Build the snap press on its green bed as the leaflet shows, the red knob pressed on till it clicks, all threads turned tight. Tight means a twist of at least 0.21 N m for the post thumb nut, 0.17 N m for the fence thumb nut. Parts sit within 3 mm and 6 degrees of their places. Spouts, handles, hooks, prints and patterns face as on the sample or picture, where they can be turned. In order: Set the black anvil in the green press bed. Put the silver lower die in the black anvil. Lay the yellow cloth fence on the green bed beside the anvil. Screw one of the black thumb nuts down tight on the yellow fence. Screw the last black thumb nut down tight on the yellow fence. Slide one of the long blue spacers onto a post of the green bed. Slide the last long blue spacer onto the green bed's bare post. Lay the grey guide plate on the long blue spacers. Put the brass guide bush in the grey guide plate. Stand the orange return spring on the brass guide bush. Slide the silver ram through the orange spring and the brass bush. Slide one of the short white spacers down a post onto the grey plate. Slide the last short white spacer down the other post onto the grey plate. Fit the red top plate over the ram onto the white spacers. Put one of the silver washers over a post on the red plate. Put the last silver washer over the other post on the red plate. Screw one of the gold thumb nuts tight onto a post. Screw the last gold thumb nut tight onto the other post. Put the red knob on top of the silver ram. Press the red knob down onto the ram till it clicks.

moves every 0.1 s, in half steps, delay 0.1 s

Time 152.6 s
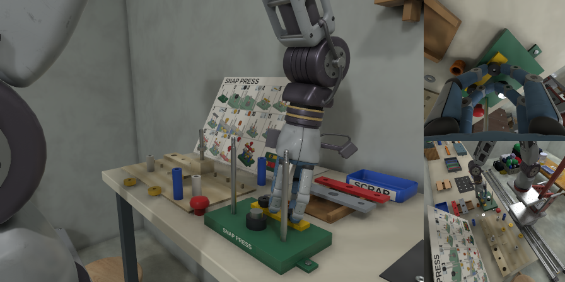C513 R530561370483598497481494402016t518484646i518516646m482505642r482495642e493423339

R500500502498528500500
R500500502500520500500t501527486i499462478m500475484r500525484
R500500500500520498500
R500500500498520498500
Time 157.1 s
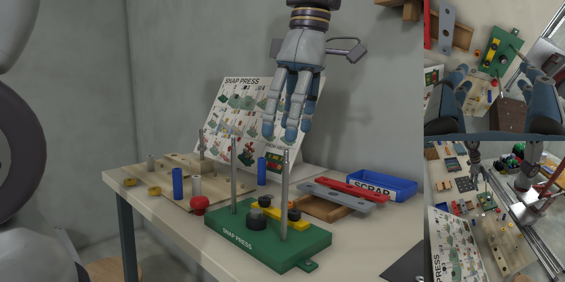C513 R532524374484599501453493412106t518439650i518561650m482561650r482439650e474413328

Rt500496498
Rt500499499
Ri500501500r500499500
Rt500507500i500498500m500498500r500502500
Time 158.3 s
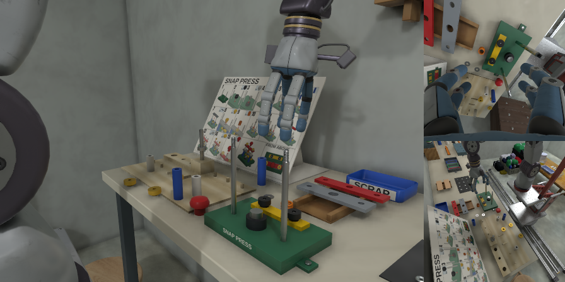C513 R531526381485599501453494412092t518445647i518553647m482553647r482447647e476414331

R495516548499494496500t500507500i500489495m500489494r500511494
R496518552499494496500t500507500i500489490m500488490r500511490
R494518552501494496500t500508498i500490487m500489487r500511487
R494518552501494496500t500508494i500490488m500490489r500510489
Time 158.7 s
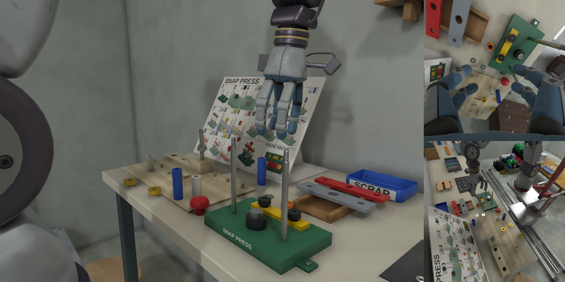C513 R530530391488599500456495410068t518454647i518538640m482537639r482462639e478416336

R494516552501494494500t500508491i500490493m500490493r500510493
R496518554501494494500t500509488i500491497m500492497r500508497
R494518552501492494500t500509489i500497499m500497499r500503499
R496518552501492494500t500509493i500497500m500497500r500503500
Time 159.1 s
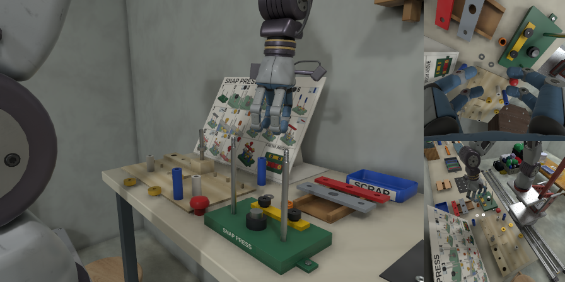C513 R529533401491600500460496408045t518466635i518526631m482526630r482474631e479419343

R494516554501494494500t500507497i500498500
R496518552501494496500t500504501i500499500m500499500r500501500
R494518552501494496500t500499502i500491497m500492497r500509497
R494520552501492496500t500503500i500499500m500499500r500501500
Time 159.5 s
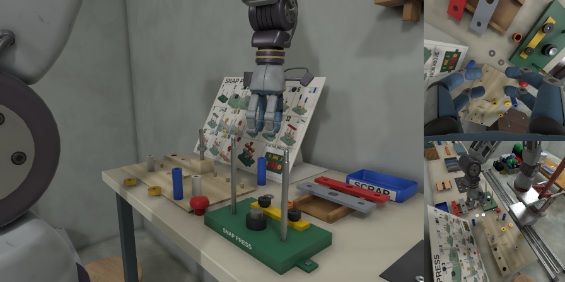C513 R528537412495600500464498407035t518473631i518525631m482525630r482475631e480422350

R494520552501492494500t500503499
R496522552
R495522548501496496500
R497524545i500501500
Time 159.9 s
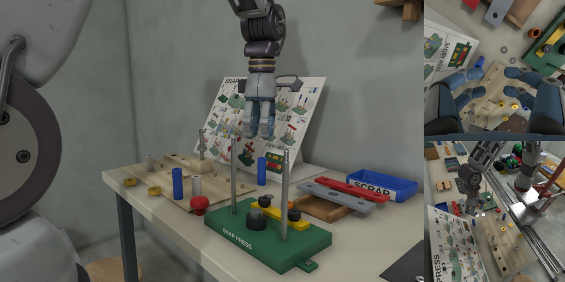C513 R527541422498600500468499405031t518476631i518523630m482523630r482477630e481426357

R495522540500496498500
R499524535500498498500
R497522525
R498520519
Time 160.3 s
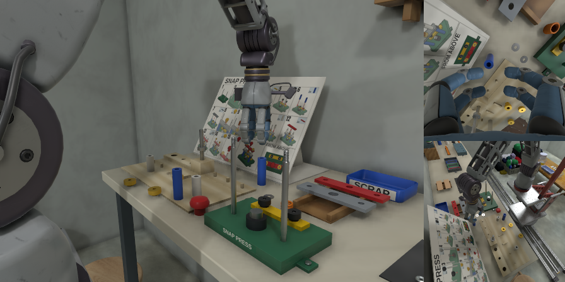C513 R526546430500600499470499404032t518476631i518524631m482523630r482477630e483430363

R498520513
R500518508
R501512504
hold
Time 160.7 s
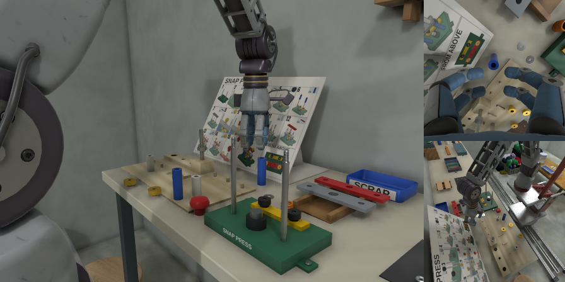C513 R526550432500600500470500405032t518476631i518524631m482523630r482476630e484433366

R500502500
hold
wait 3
R500512500
R500524500502500500500
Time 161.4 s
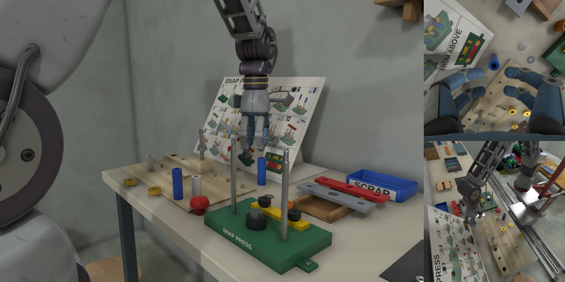C513 R526550432500600500470500405032t518476631i518524631m482523630r482476630e484433367

R500538500
R500538500
R500534502
R498520500
